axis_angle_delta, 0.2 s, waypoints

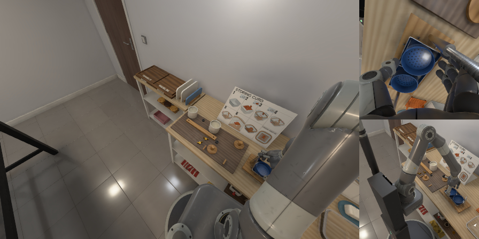R 472 -116 79, 1 -1 -100, 97 25 1, 100, tips 0 -63 176, 30 60 178, 0 61 178, -30 60 178. Base. Camera 3 198 836, 51 34 -79, 55 -83 0

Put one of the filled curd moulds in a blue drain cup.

position: 0.6 2.0 2.1; rotation: -0.14 0.99 -0.08 0.1; gripper: 9.6; thumb: 0.0 0.1 0.0; index: 0.0 -0.1 0.0; middle: 0.0 -0.1 0.0; ring: 0.0 -0.1 0.0
base: 0.0 0.0 0.0
